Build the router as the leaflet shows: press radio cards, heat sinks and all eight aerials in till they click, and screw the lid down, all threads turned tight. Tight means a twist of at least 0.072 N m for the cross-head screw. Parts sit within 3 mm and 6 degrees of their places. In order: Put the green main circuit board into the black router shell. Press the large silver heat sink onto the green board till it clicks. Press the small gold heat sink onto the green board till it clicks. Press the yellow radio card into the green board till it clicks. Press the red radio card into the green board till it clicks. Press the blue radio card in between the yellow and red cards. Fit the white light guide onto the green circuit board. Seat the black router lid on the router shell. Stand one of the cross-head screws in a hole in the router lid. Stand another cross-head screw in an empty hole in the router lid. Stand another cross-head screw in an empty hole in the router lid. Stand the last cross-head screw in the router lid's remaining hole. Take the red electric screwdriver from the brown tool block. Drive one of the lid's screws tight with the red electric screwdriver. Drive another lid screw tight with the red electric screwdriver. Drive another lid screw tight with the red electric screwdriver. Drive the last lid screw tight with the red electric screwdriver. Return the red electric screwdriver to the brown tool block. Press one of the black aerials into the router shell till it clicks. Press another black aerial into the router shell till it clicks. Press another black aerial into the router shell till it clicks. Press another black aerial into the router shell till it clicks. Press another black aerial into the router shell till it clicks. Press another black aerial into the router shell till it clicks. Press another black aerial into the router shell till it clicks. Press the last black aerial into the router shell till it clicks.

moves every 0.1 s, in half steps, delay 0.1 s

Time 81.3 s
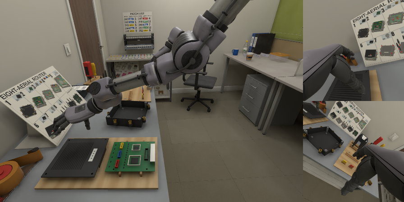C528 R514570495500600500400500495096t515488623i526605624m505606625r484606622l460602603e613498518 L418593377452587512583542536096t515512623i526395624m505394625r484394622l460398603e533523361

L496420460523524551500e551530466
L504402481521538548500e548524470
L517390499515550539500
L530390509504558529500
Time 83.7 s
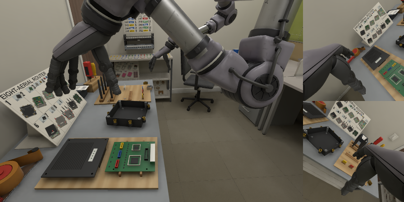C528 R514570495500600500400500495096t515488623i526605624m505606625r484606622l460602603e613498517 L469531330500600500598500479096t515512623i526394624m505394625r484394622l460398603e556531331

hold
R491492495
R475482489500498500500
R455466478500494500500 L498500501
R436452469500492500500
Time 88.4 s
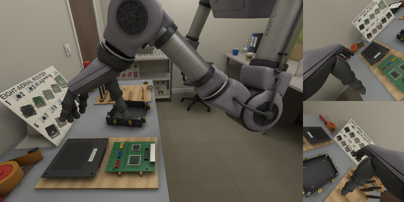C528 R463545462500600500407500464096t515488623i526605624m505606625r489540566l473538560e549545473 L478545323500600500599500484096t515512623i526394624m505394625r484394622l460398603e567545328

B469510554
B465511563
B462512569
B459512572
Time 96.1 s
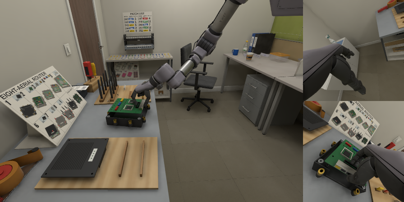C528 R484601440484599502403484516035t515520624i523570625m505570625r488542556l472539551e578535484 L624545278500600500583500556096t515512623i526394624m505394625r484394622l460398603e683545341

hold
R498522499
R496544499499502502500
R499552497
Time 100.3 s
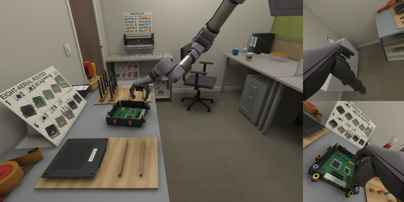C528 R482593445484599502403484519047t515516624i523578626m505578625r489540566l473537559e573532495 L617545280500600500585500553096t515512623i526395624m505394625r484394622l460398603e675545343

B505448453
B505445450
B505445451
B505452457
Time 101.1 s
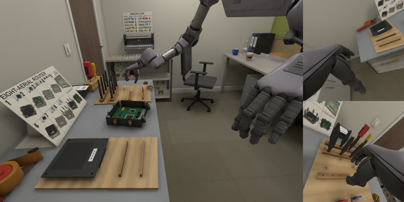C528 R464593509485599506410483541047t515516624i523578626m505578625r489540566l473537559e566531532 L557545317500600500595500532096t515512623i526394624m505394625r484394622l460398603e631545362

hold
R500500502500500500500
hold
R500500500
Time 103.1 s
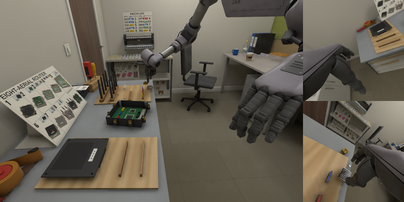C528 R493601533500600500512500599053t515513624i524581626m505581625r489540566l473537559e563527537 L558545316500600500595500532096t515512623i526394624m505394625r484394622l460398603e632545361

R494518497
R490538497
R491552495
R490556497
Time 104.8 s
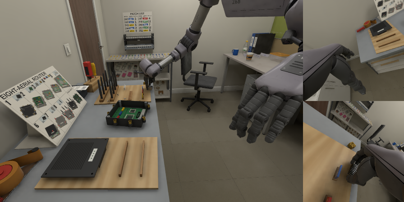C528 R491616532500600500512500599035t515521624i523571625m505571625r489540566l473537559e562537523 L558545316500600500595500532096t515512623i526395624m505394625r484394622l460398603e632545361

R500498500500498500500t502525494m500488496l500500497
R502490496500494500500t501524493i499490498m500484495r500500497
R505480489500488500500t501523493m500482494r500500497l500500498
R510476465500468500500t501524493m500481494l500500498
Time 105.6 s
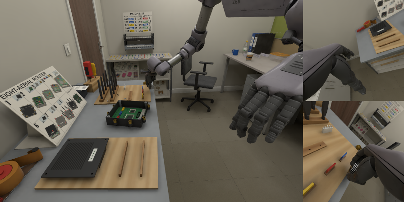C528 R495608513501600500458500591029t515525624i522565624m505573626r489540558l473538554e578538522 L558545316500600500595500532096t515512623i526394624m505394625r484394622l460398603e632545361

R488470382500414500500t502532488m500477491r500501498l500501498
R472470380498412500500i499490497r500501499
R459472386498414500500
R447476387498414500500i500492498r500501499l500501499
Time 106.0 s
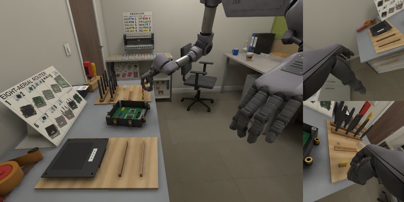C528 R490601487501600502411500546028t515525624i522564624m505573626r488542556l473539552e584543513 L558545316500600500595500532096t515512623i526394624m505394625r484394622l460398603e632545361

R437482390496414500500
R435488401496416500500
R436494412498418502500
R443500421498420502500
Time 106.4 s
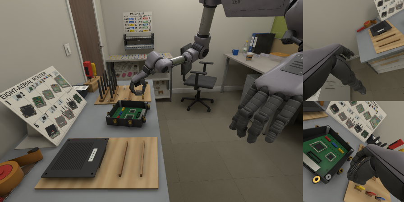C528 R476599465500600501401500484028t515525624i522564624m505573626r488542556l472539551e573546505 L558545316500600500595500532096t515512623i526394624m505394625r484394622l460398603e632545361

R452508428498424500500
R463514437498428500500
R471518440496428500500
R483522443496428498500
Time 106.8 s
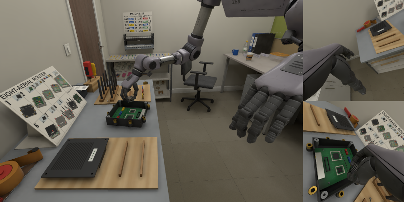C528 R468602451500600501425500434028t515525624i522564624m505573626r488542556l472539551e559545500 L558545316500600500595500532096t515512623i526395624m505394625r484394622l460398603e632545361

R491524442498428498500
R501528440498430500500
R507530440498434500500
R506526448498450498500
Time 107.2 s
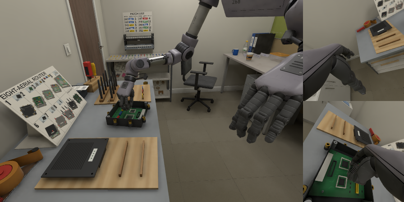C528 R468608438499600501470500405028t515525624i522564624m505573626r488542556l472539551e547544489 L558545316500600500595500532096t515512623i526395624m505394625r484394622l460398603e632545361

R503518460498468498500
R503508478500484500500
R501502494
hold
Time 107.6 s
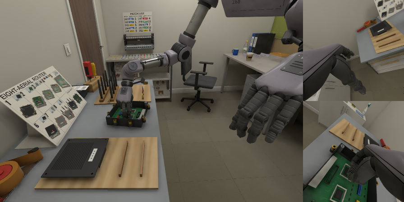C528 R469610432500600500484500401028t515525624i522564624m505573626r488542556l472539551e543542483 L558545316500600500595500532096t515512623i526395624m505394625r484394622l460398603e632545361

Rm500476490r500501500l500501500
hold
hold
R500508504496494500500
R499518506494490501500
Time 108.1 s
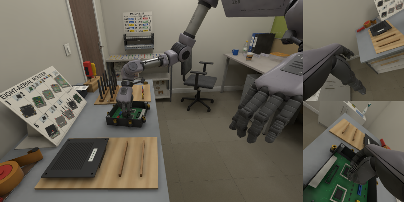C528 R469611432500600499486499401028t515525624i522564624m505573626r488543556l472540551e542542483 L558545316500600500595500532096t515512623i526394624m505394625r484394622l460398603e632545361

R497518506496494502500
R500518502
R506516503
R509518505
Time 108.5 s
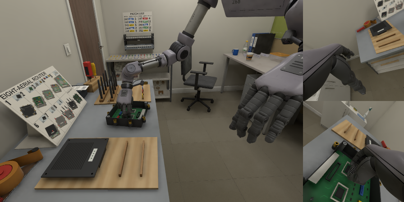C528 R468614433499600497489497401028t515525624i522564624m505573625r488543556l472540551e541541483 L558545316500600500595500532096t515512623i526395624m505394625r484394622l460398603e632545361

R513524508
R515528508t504532488i499490496m500479493
hold
R513524506
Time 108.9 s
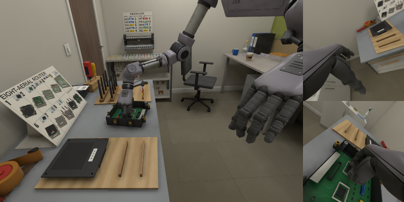C528 R469615433498600497489496401026t514527623i522562623m505574625r488543556l472540551e542542484 L558545316500600500595500532096t515512623i526394624m505394625r484394622l460398603e632545361

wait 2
R513524506
R515526508
R517528508
R517530508
hold
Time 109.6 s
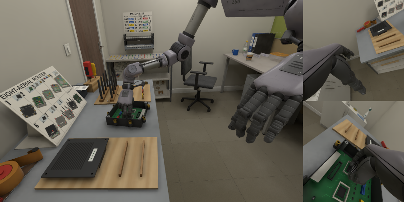C528 R469615433497600496489496401026t514527623i522561623m505575625r488543556l472540551e542542484 L558545316500600500595500532096t515512623i526394624m505394625r484394622l460398603e632545361

hold
R515526506
R513520506
R510516503
R508512503
R506508501
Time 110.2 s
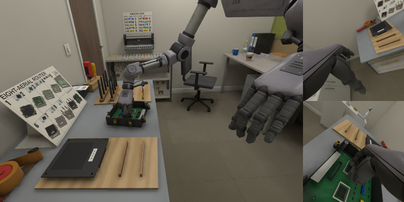C528 R469615433498600497489497401026t514527623i522561623m505575625r488543556l472540551e542542484 L558545316500600500595500532096t515512623i526394624m505394625r484394622l460398603e632545361

R504504500
R502500500
R500496498
R496494498
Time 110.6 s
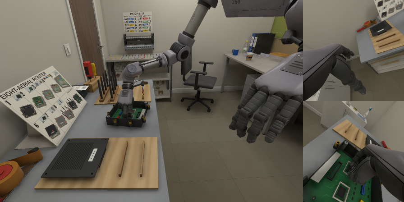C528 R469614433499600497489497401026t515527623i522561623m505575625r488543556l472540551e542542484 L558545316500600500595500532096t515512623i526394624m505394625r484394622l460398603e632545361

R496492498
R496494498
hold
hold
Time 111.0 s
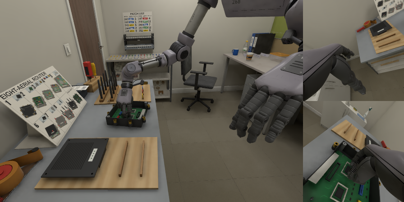C528 R468613433499600497489497401025t515528623i522561623m505575626r488543556l472540551e541541483 L558545316500600500595500532096t515512623i526394624m505394625r484394622l460398603e632545361

hold
R502494500
R500490500
R500494502
hold
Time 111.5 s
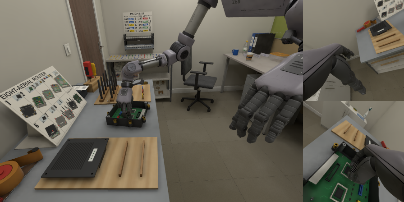C528 R468612433499600497489497401025t515528623i522561623m505575626r488543556l472540551e541542484 L558545316500600500595500532096t515512623i526394624m505394625r484394622l460398603e632545361

hold
Rt502529489m500476491
hold
R500506498498502502500
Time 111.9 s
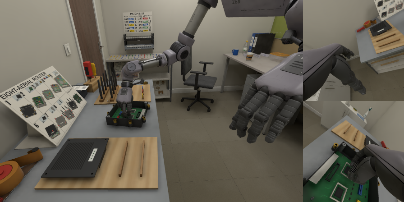C528 R468612433499600497489497401025t515528623i522561623m505576626r488543556l472540551e541542484 L558545316500600500595500532096t515512623i526395624m505394625r484394622l460398603e632545361

R500512498496504503500
R502514500
R504514502498502502500
R506514503
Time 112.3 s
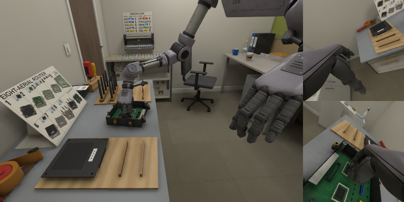C528 R468614433497600495487495401025t514528623i522560623m505575626r488543556l472540551e542542484 L558545316500600500595500532096t515512623i526394624m505394625r484394622l460398603e632545361

R509518505i500494498
R511522507
R513526508
Rt504530488m500477493
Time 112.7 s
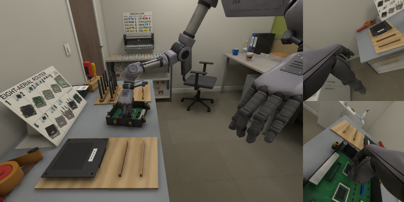C528 R469615433496600494487493401025t514528623i522560622m505575624r488543556l472540551e543542485 L558545316500600500595500532096t515512623i526394624m505394625r484394622l460398603e632545361

R513524508
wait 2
R513526506
R515528508
R515530508
R517530508
hold
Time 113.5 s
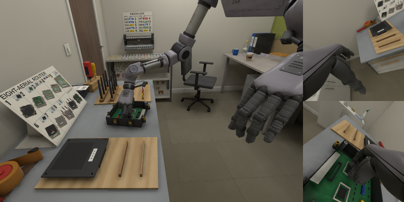C528 R469615433495600494487493401025t514529623i522560622m505576625r488543556l472540551e544543486 L558545316500600500595500532096t515512623i526395624m505394625r484394622l460398603e632545361

hold
R513526506
R511522505
R510518503
R508514503
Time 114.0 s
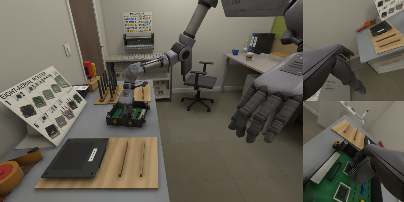C528 R469615433496600494487493401024t514529623i522560622m505577625r488543556l472540551e544543485 L558545316500600500595500532096t515512623i526395624m505394625r484394622l460398603e632545361

R506508501
R504506500
R502502500
R500498498
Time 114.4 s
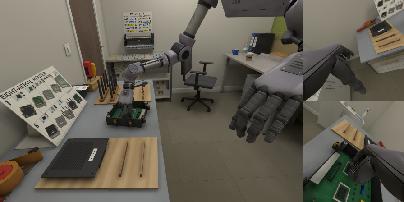C528 R469615433497600494487494401024t514529623i522560622m505577625r488543556l472540551e543542485 L558545316500600500595500532096t515512623i526395624m505394625r484394622l460398603e632545361

R498494498
R496492498
R496494500
hold
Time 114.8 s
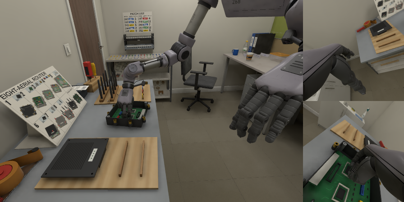C528 R468613433497600495486494401024t515529623i522560623m505577626r488543556l472540551e542542485 L558545316500600500595500532096t515512623i526394624m505394625r484394622l460398603e632545361

hold
R500494500
R500490500
R500492500
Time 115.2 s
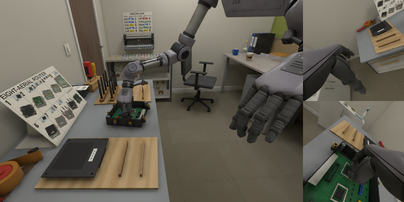C528 R468612433497600495487495401024t515529623i522560623m505577626r488543556l472540551e543542485 L558545316500600500595500532096t515512623i526394624m505394625r484394622l460398603e632545361

Rt503528489
hold
hold
R499506494497498506500
R497512490495496511500
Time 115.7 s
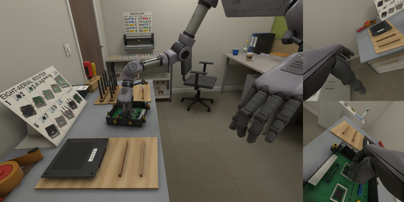C528 R468612433497600495487494401024t515529623i522560623m505577626r488543556l472540551e543542485 L558545316500600500595500532096t515512623i526395624m505394625r484394622l460398603e632545361

R501514492497496510500
R502514498
R504516502
R505514505
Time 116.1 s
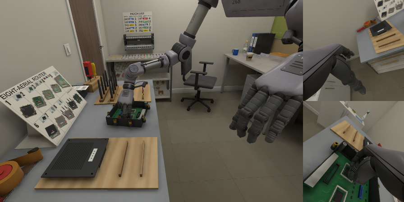C528 R468614431492599492489492401024t515529623i522560623m505577626r488543556l472540551e544543485 L558545316500600500595500532096t515512623i526395624m505394625r484394622l460398603e632545361

R509520507
R511524507
R513524508
hold
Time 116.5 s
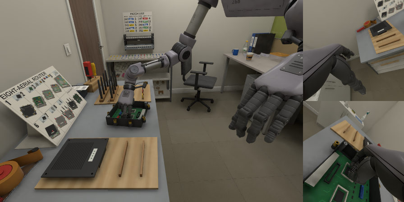C528 R468615431490599491489490401024t515529622i522560622m505577625r488543556l472540551e545543485 L558545316500600500595500532096t515512623i526394624m505394625r484394622l460398603e632545361

hold
R513526508
R513528508
R515530510502500496500
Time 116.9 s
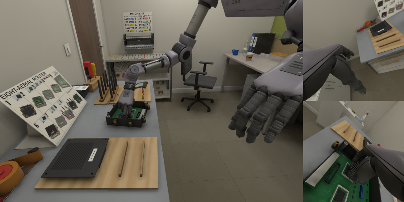C528 R468615431490599491489490401024t514530622i522559622m505577625r488543556l472540551e545543485 L558545316500600500595500532096t515512623i526394624m505394625r484394622l460398603e632545361

R517530510
hold
hold
R513524508
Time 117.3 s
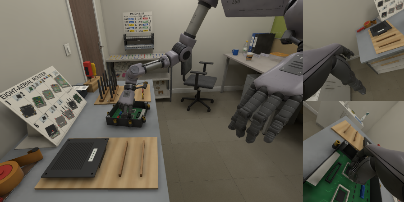C528 R468616431490599490489489401023t514531622i522558622m505578625r488543556l472540551e545543486 L558545316500600500595500532096t515512623i526395624m505394625r484394622l460398603e632545361

R509520505
R507514505
R506510503
R504506502
